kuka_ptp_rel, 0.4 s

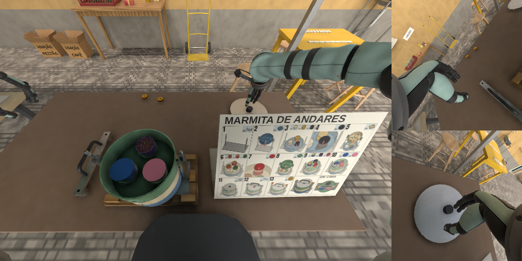R joints 109 53 -111 77 110 -78 117, 634 -250 86, -18 14 -97, 67 -70 -23, 42, tips 13 12 104, 18 67 105, 4 67 106. L joints 64 135 -48 123 136 -54 19, 404 410 287, 0 0 -100, -98 17 0, 38, tips 12 -14 104, 17 -65 105, 4 -64 105. Torso joints 179. Base. Head 0 43. Camera 182 1 504, 57 0 -82, 0 -100 0

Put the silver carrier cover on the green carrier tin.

R: PTP_REL {A1 4.42, A2 -4.69, A3 -14.11, A4 -2.53, A5 -1.96, A6 10.20, A7 3.88}
L: PTP_REL {A1 -0.05, A2 -0.05, A3 -0.04, A4 0.01, A5 -0.09, A6 0.07, A7 0.01}
L: GRIP(37.5)
